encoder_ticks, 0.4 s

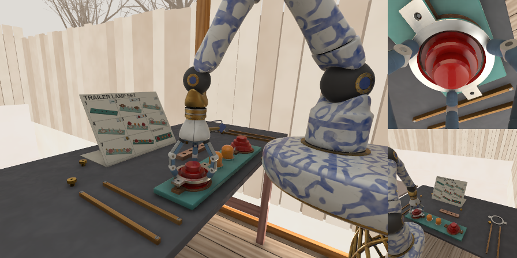R joints -41 32 -13 123 16 27 -104, 389 191 66, 0 0 -100, -49 87 0, 93, tips 0 -53 147, 47 27 146, -49 28 146. Torso joints 584. Base. Camera 86 665 319, 53 -82 -23, -83 -55 3
1578,2413,1898,3446,2232,2350,868,93,0,-53,147,47,27,146,-49,28,146,584,0,0,2048

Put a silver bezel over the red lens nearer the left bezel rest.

1585,2431,1908,3443,2239,2333,862,79,0,-33,144,18,10,140,-20,12,141,584,0,0,2048
